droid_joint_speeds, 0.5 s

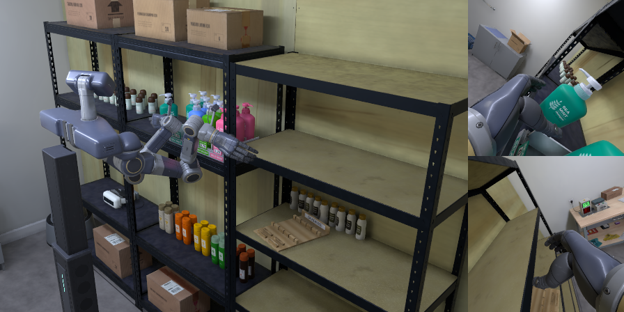R joints 9 72 33 113 -44 -92 47, 424 -550 486, 83 -28 -48, -32 -95 0, 77, tips 15 0 124, 21 93 125, 4 92 126, -13 93 122, -27 93 108. L joints -38 54 3 84 -99 -109 125, 523 174 434, 79 57 -23, 58 -81 0, 96, tips 16 13 123, 21 -106 124, 4 -107 125, -13 -107 122, -28 -104 102. Torso joints 828. Base. Camera -784 -1785 1139, 63 69 -37, 74 -67 0

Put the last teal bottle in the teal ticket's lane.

[0.00, 0.00, 0.00, 0.00, 0.00, 0.00, 0.00, 0.20, 0.000, 0.000, 0.000, 0.000, 0.000, 0.000, 0.000, 0.000, 0.000, 0.000, 0.000, 0.000, 0.000, 0.000, 0.000, 0.05, 0.09, 0.21, -0.16, 0.02, 0.21, 0.11, 0.00, 0.000, 0.000, 0.000, 0.000, 0.000, 0.000, 0.000, 0.000, 0.000, 0.000, 0.000, 0.000, 0.000, 0.000, 0.000, -0.001, 0.000, 0.000, 0.000]
